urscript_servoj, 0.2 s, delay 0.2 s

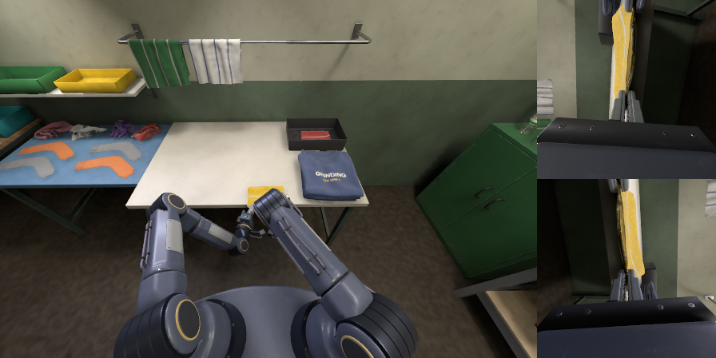R joints -32 101 -33 99 16 -84 -70, 562 -58 806, 96 24 -17, 18 1 98, 4. L joints 24 92 16 100 -27 -79 -129, 560 77 806, 96 -21 -17, -17 0 -99, 4. Torso joints 591. Base. Head 0 49. Camera 52 1 1603, 66 0 -75, 0 -100 0
servoj([-0.5609, 1.7673, -0.5763, 1.7282, 0.2794, -1.4678, -1.2134]) # right
rq_move(245) # right
servoj([0.4142, 1.6122, 0.2856, 1.7441, -0.4691, -1.3861, -2.2485]) # left
rq_move(245) # left
set_torso([0.591])
set_base([0.000, 0.000, 0.0000])
set_head([-0.0011, 0.8513])

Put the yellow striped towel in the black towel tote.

servoj([-0.6177, 1.5642, -0.6058, 1.8688, 0.1369, -1.2450, -1.1499]) # right
rq_move(244) # right
servoj([0.3834, 1.4251, 0.3666, 1.8901, -0.2260, -1.2118, -2.2901]) # left
rq_move(244) # left
set_base([0.000, 0.000, 0.0004])
set_head([0.0012, 0.8507])
